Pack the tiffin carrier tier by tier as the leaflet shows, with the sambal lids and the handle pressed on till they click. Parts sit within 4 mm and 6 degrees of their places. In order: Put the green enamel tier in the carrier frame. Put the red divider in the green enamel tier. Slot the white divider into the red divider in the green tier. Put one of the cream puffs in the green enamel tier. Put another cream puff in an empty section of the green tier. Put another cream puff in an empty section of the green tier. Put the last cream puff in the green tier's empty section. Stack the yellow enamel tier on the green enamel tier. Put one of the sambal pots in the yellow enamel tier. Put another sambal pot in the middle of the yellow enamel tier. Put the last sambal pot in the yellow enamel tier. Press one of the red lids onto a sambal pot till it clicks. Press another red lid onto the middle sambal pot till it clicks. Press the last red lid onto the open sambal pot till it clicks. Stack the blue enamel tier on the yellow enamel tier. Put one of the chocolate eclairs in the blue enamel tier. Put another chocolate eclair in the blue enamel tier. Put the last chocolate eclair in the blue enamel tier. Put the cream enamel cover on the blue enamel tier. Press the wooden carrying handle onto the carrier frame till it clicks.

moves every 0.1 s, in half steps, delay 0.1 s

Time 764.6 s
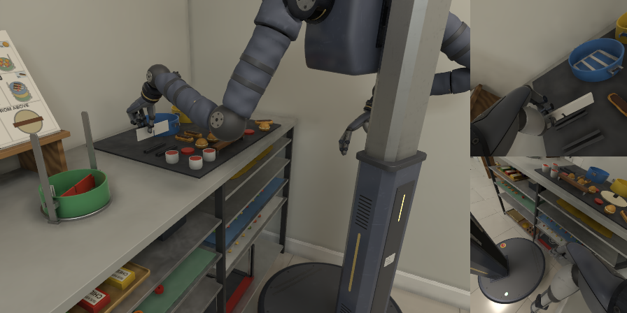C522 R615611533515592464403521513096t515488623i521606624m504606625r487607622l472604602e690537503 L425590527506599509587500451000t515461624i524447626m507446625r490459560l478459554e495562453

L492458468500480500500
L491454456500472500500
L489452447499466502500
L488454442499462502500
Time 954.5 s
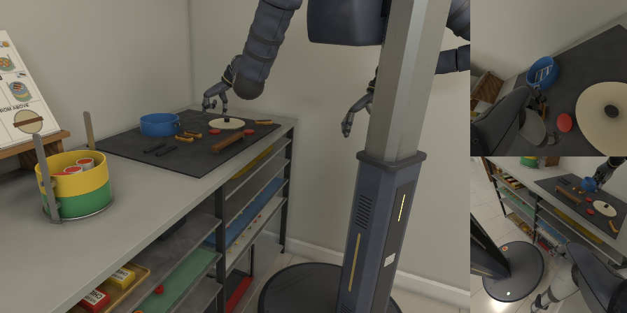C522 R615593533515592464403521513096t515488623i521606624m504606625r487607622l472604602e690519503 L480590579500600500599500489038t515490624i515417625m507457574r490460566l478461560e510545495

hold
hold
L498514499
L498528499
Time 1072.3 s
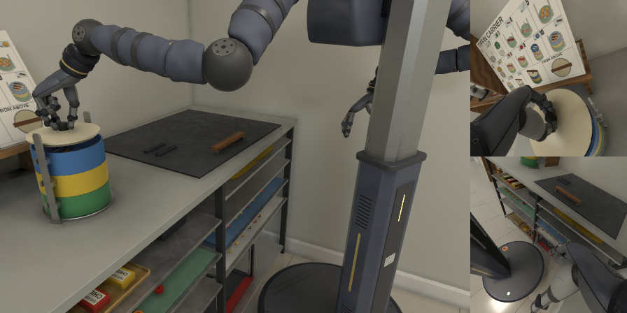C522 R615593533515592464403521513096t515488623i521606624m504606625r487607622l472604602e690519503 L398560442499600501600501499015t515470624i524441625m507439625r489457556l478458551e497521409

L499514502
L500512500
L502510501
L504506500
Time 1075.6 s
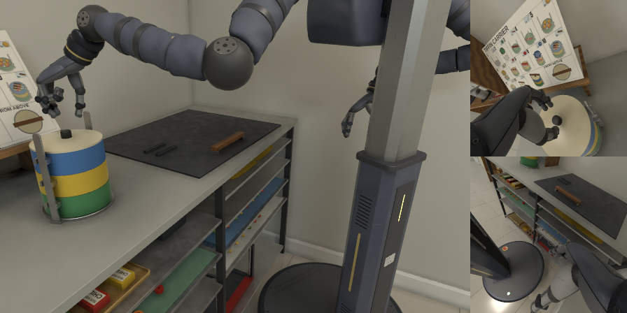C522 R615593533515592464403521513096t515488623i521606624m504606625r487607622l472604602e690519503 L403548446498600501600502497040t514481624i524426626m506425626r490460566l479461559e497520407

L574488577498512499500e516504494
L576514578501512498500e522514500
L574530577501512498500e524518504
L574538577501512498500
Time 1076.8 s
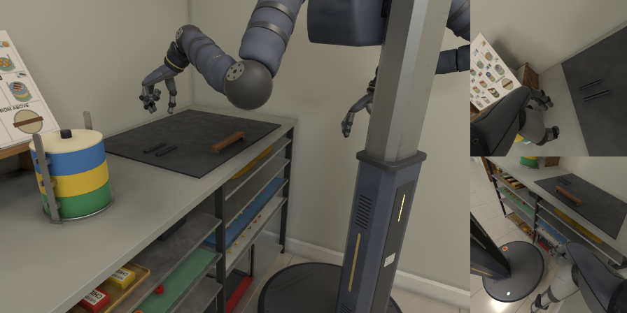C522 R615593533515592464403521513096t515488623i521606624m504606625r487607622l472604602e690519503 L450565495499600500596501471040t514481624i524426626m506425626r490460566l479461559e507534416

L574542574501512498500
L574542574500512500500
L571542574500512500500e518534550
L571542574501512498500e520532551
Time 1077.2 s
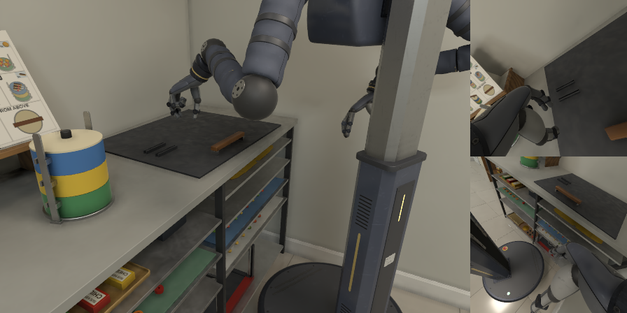C522 R615593533515592464403521513096t515488623i521606624m504606625r487607622l472604602e690519503 L466574511499600500593501463040t514481624i524426626m506425626r490460566l479461559e512542426

L573542576501512498500e526532552
L574542574500512500500e529530555
L572540573500512500500e529528555
L568536568500510500500e528524552
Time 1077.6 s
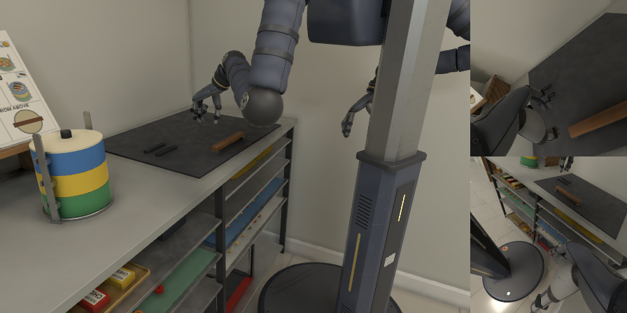C522 R615593533515592464403521513096t515488623i521606624m504606625r487607622l472604602e690519503 L481583527499600500589501455040t514481624i524426626m506425626r490460566l479461559e517548438

L557532559500510500500
L544526545501508498500
L532520532501506498500
L520512520
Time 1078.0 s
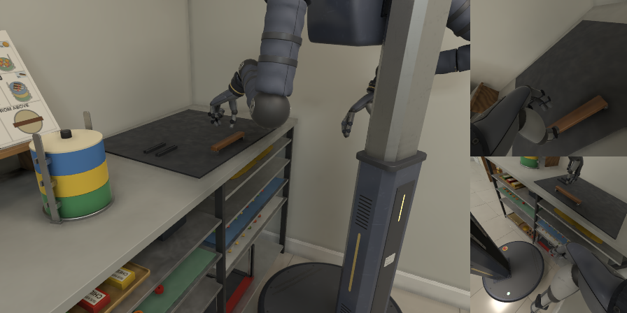C522 R615594533515592464403521513096t515488623i521606624m504606625r487607622l472604602e690519503 L493589538500600500586500449040t514481624i524426626m506425626r490460566l479461559e522551446

L509504508
L502500501
hold
hold
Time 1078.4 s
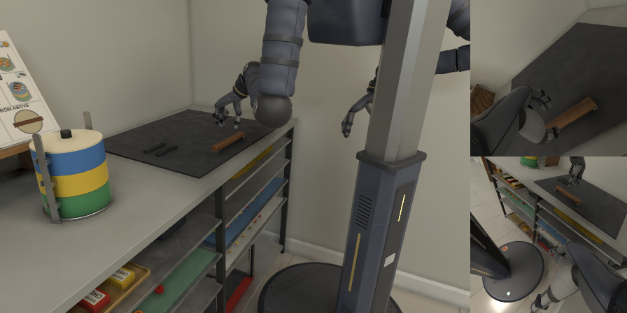C522 R615594533515592464403521513096t515488623i521606624m504606625r487607622l472604602e690519503 L495590540500600500586500449040t514481624i524426626m506425626r490460566l479461559e523552447

hold
L498516499
L498534499
L498550499
L498556499
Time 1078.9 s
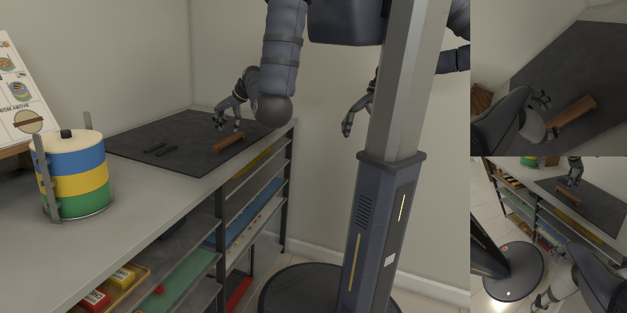C522 R615594533515592464403521513096t515488623i521606624m504606625r487607622l472604602e690519503 L494596540500600500586500449040t514481624i524426626m506425626r490460566l479461559e523552446

L498548499
L500534500
L501516498
L501504498
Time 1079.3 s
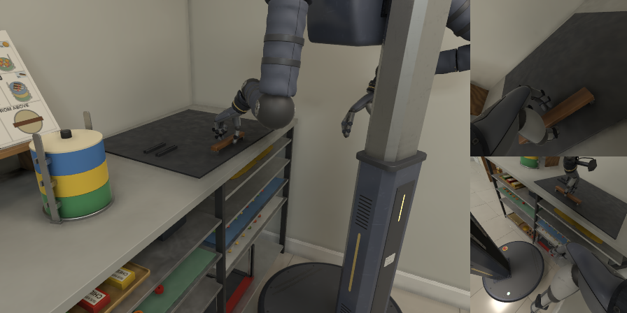C522 R615594533515592464403521513096t515488623i521606624m504606625r487607622l472604602e690519503 L494604540500600500586500449040t514481624i524426626m506425626r490460566l479461559e524552446

L500500500
Lt501495500i500505500m500505500
hold
Lt500495500i500506500m500506500
Lt500496500i500506500m500506500
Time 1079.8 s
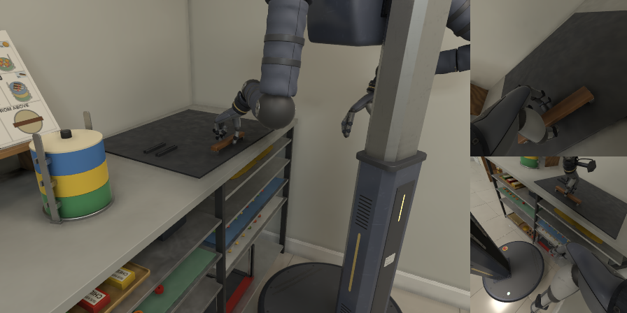C522 R615594533515592464403521513096t515488623i521606624m504606625r487607622l472604602e690519503 L494604540500600500586500449031t515476624i524430626m506430626r490460566l479461559e524552446

Lt500496500i500506500m500506500
Lt500496500i500506500m500506500
Lt500499499i500502499m500501499
Lt501490498i499504499m500504498r500499499l500500499
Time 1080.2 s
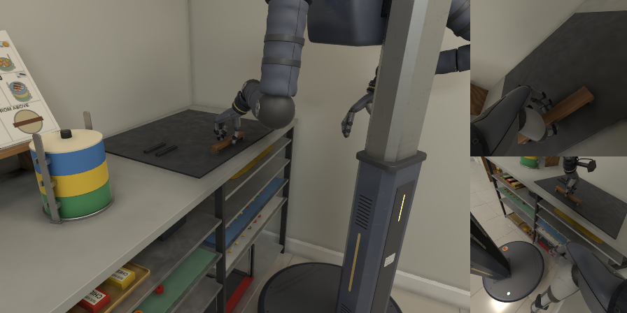C522 R615594533515592464403521513096t515488623i521606624m504606625r487607622l472604602e690519503 L494604540500600500586500449024t515475625i524436626m507436626r490460566l479461559e524552446

Lt502482495i499507498m499507497r500500497l501500497
Lt502477493i498510497m499510496
Lt502479493i498511496r500500497l501499497
Lt502479494i498512496m500511496r500500497l501500497
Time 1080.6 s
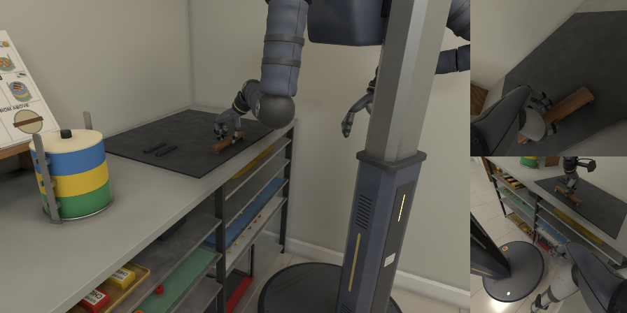C522 R615594533515592464403521513096t515488623i521606624m504606625r487607622l472604602e690519503 L494604540500600500586500449022t515472624i524436626m506436625r490460563l479461557e524552446

Lr500500497l500500498
Lr500500497l500500498
L500498500
L500488500r500499497l500499498
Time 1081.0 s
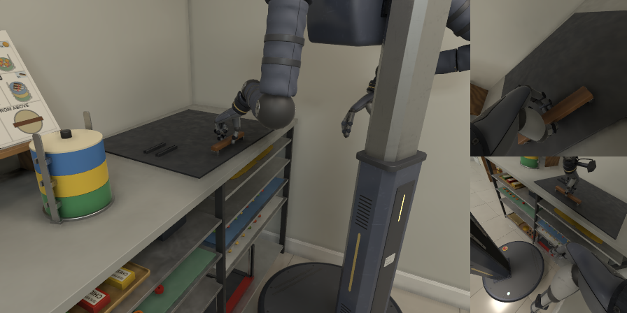C522 R615594533515592464403521513096t515488623i521606624m504606625r487607622l472604602e690519503 L494604540500600500586500449022t515473624i523436625m507436625r490460559l479461554e524552446

L500476500e491498499
L500464500
L500456500r500499499l500499499
L500456500
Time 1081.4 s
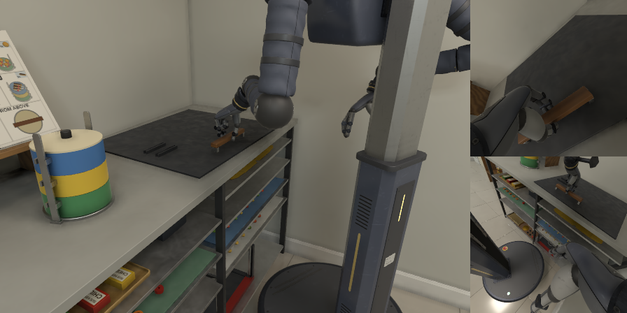C522 R615593533515592464403521513096t515488623i521606624m504606625r487607622l472604602e690519503 L494599540500600500586500449022t515473624i523436625m507436625r490459557l479460552e523551446

L500460500
L499468502r499499499l500499499
L499478502
L500490500
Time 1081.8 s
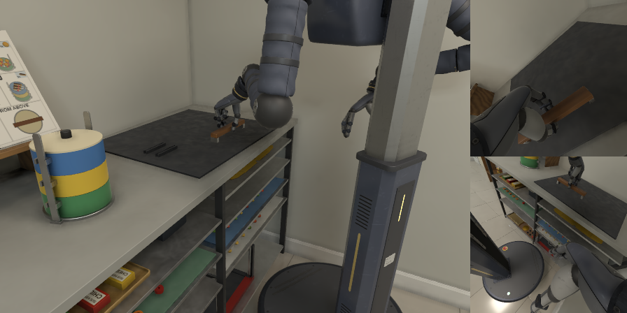C522 R615594533515592464403521513096t515488623i521606624m504606625r487607622l472604602e690519503 L494591540500600500586500449022t515473624i523436625m507436625r490458556l478458551e522552447

hold
hold
L498482496
L492464490500498500500
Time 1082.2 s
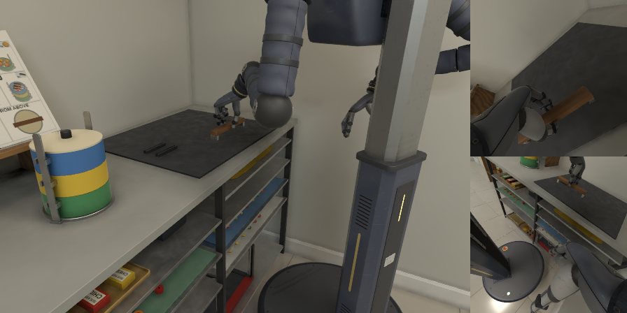C522 R615594533515592464403521513096t515488623i521606624m504606625r487607622l472604602e690519503 L494590540500600500586500449022t515473624i523436625m507436625r490458556l478458551e522552447

L476448475500496500500
L459442457498496499500e469490475
L441442440498494499500e459482460
L431448429500494500500e462476449
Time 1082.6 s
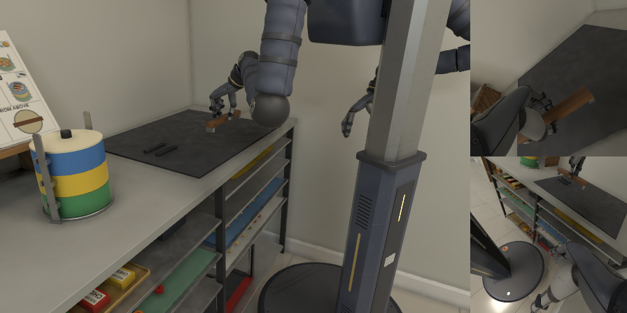C522 R615594533515592464403521513096t515488623i521606624m504606625r487607622l472604602e690519503 L489580535500600500587500451022t515473624i523436625m507436625r490458556l478458551e519550444

L426454423500492500500e465472439
L424460422500492500500e466466438
L424466422500492500500e472462437
L425470421500492500500e476460437
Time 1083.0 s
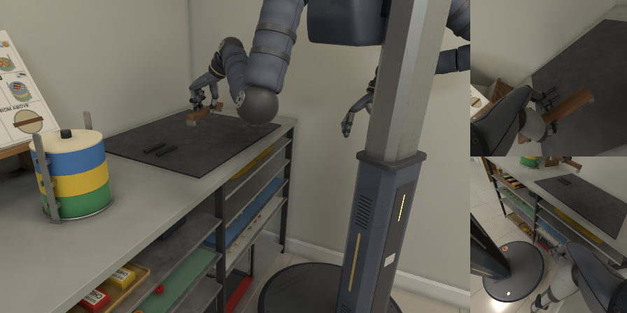C522 R615593533515592464403521513096t515488623i521606624m504606625r487607622l472604602e690519503 L472569517500600500590500456022t515473624i523436625m507436625r490458556l478458551e510542428

L423470420499492502500e483458439
L422470418499492502500e486456444
L422472418500492500500e490458449
L423472420500492500500e493462455
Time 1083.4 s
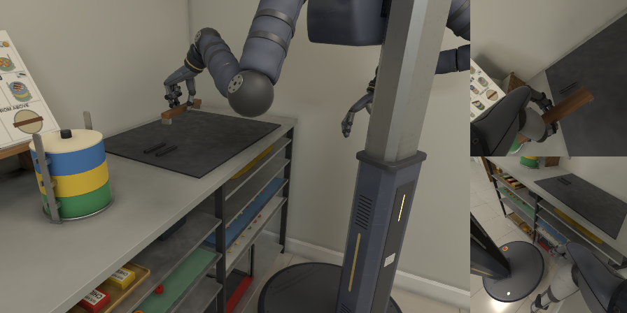C522 R615593533515592464403521513096t515488623i521606624m504606625r487607622l472604602e690519503 L455563500500600500592500461022t515473624i523436625m507436625r490458556l478458551e507533415

L423470420499490502500t501479493i499511497r500499500e493464462
L423470420499490502500
L423470420500492500500
L423470420500492500500
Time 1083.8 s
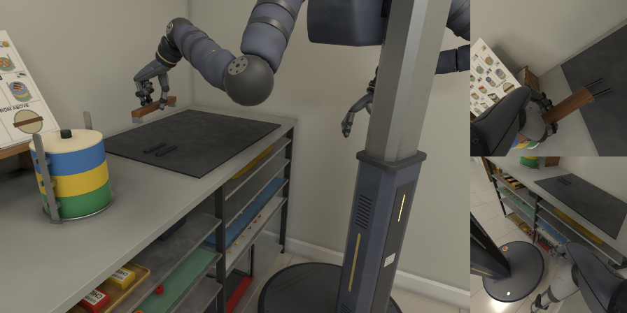C522 R615593533515592464403521513096t515488623i521606624m504606625r487607622l472604602e690519503 L439557482500600500594500467022t515472624i524436626m507436625r490457556l478458551e506526408

L423470420499492502500
L423472420497492501500
L423472420500492500500
L423472420500492500500
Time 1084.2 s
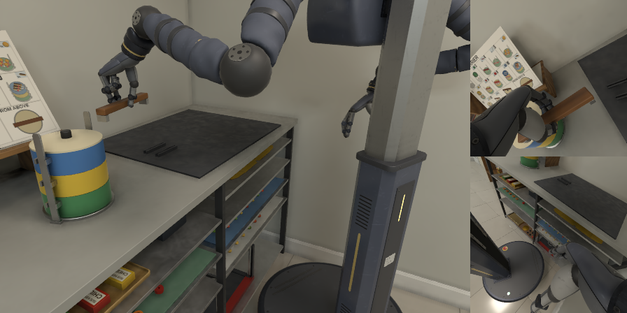C522 R615594533515592464403521513096t515488623i521606624m504606625r487607622l472604602e690519503 L422551465501600500596499472022t515472624i524436626m507436625r490457556l478458551e503521405

L423474420499492502500
L425478421499492502500
L431488429500492500500e471476498
L442496439500492500500
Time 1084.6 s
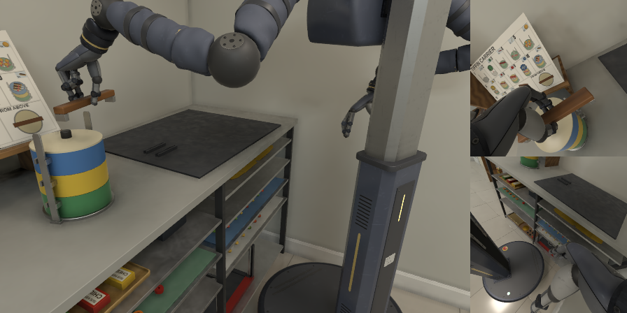C522 R615594533515592464403521513096t515488623i521606624m504606625r487607622l472604602e690519503 L406546448501600501598499478022t515472624i524436626m507436625r490457556l478458551e497516405

L461508458
L479514477499498502500
L494510491
L498502499
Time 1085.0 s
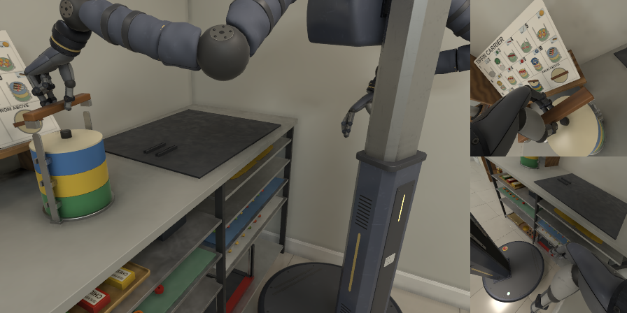C522 R615593533515592464403521513096t515488623i521606624m504606625r487607622l472604602e690519503 L399548440501600501598499481022t515472624i524436626m507436625r490457556l478458551e495515405

hold
hold
hold
L502504501499496502500
L502508504501494503500
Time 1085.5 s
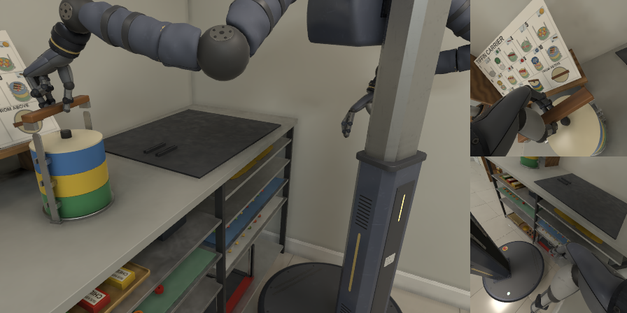C522 R615593533515592464403521513096t515488623i521606624m504606625r487607622l472604602e690519503 L398548440500600500598500482022t515472624i524436626m507436625r490457556l478458551e495516405

L502510504502496501500
L501508503500498500500t503479493
L500506500
L500504500
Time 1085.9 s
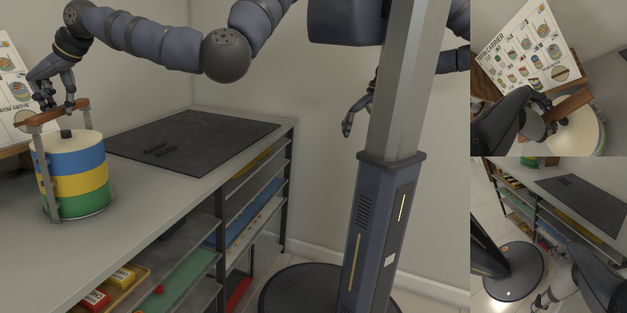C522 R615593533515592464403521513096t515488623i521606624m504606625r487607622l472604602e690519503 L399550441500600500599501484022t515472624i524436626m507436625r490457556l478458551e495517406

hold
L501500503
hold
L500500504
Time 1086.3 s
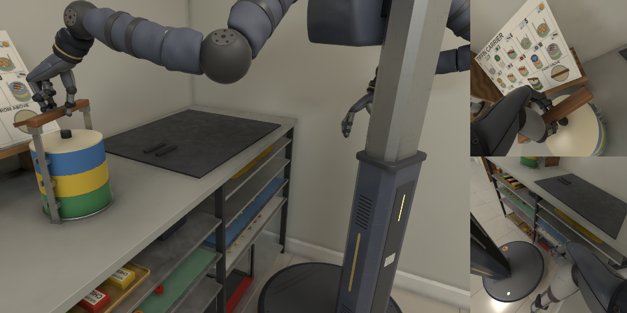C522 R615594533515592464403521513096t515488623i521606624m504606625r487607622l472604602e690519503 L399551441499600500599501484022t515472624i524436626m507436625r490457556l478458551e495517406

hold
L501502503
L502500504
L502500504
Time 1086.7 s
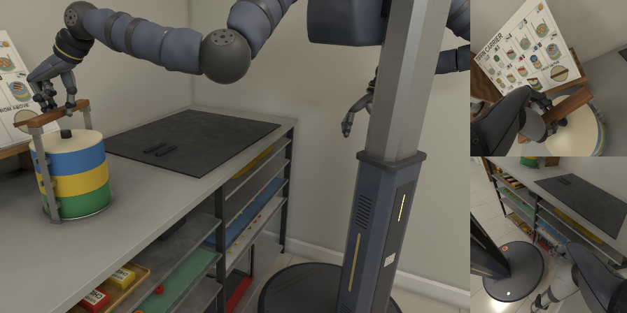C522 R615593533515592464403521513096t515488623i521606624m504606625r487607622l472604602e690519503 L399551441499600500599501484022t515472624i524436626m507436625r490457556l478458551e495517406

L502500501
L500502500
L500504500
L501504498
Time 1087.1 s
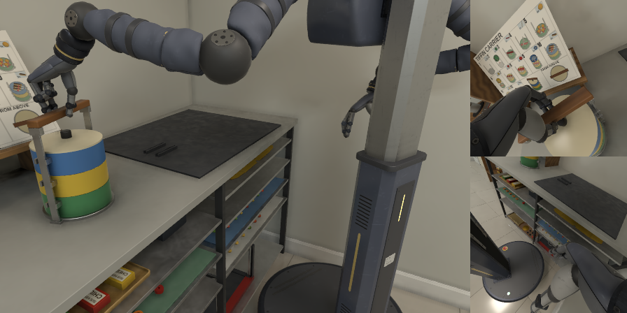C522 R615593533515592464403521513096t515488623i521606624m504606625r487607622l472604602e690519503 L399551441499600500599501484022t515472624i524436626m507436625r490457556l478458551e495517406

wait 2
L500500500
hold
L500500500
L500504500
